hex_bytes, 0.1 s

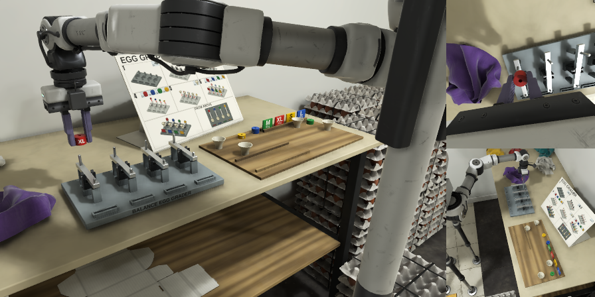R -316 292 740, 1 100 0, 81 -1 58, 25. Base. Camera 423, 0 39 92, 100 -1 0

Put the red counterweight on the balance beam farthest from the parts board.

8027F8835800800800DA1800800800
